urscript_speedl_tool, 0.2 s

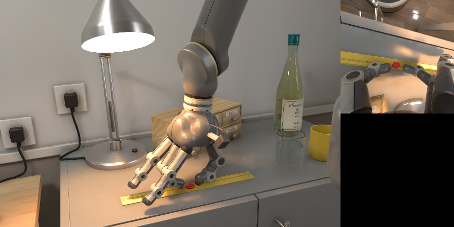R 26 382 657, -12 99 -3, -88 -12 -47, 28, tips 0 -28 158, 30 114 166, 0 24 160, -30 121 160. Camera 392, -1 31 95, 100 4 0

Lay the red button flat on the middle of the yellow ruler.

speedl(in_tool([-0.002, 0.005, -0.035, 0.00, 0.00, 0.00]), a=5)
rq_move(207)
set_thumb([0.000, 0.000, 0.000])
set_index([0.000, 0.000, 0.000])
set_middle([0.000, 0.000, 0.000])
set_ring([0.000, 0.000, 0.000])
